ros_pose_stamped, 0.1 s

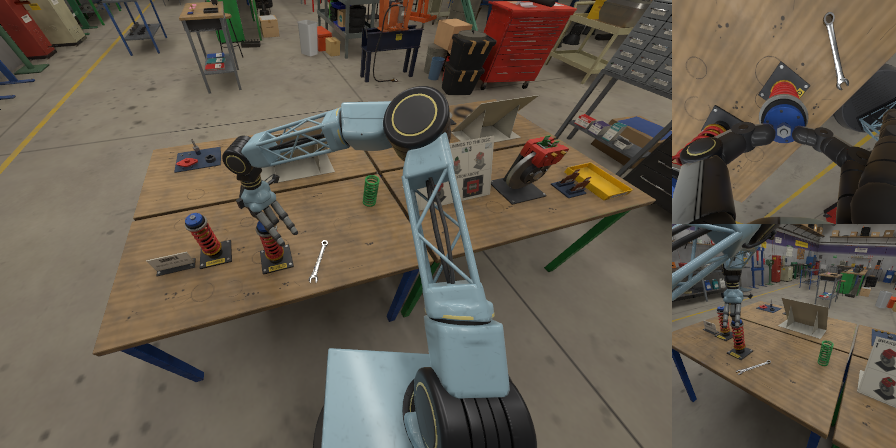R 597 495 248, 0 0 -100, -59 -81 0, 20, tips 0 -23 157, 30 124 157, 0 20 160, -30 125 157. Camera 17 208 935, 65 3 -76, 5 -100 0
pose: {position: {x: 0.5975, y: 0.4952, z: 0.2484}, orientation: {x: 0.950, y: -0.312, z: -0.001, w: 0.001}}
gripper: {position: 0.0199}
thumb: {thumb_x: 0.0000, thumb_y: -0.0229, thumb_z: 0.1575}
index: {index_x: 0.0303, index_y: 0.1244, index_z: 0.1571}
middle: {middle_x: 0.0000, middle_y: 0.0203, middle_z: 0.1598}
ring: {ring_x: -0.0303, ring_y: 0.1249, ring_z: 0.1569}

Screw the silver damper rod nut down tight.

gripper: {position: 0.0117}
thumb: {thumb_x: 0.0000, thumb_y: -0.0191, thumb_z: 0.1575}
index: {index_x: 0.0303, index_y: 0.1236, index_z: 0.1578}
middle: {middle_x: 0.0000, middle_y: 0.0155, middle_z: 0.1598}
ring: {ring_x: -0.0303, ring_y: 0.1243, ring_z: 0.1564}
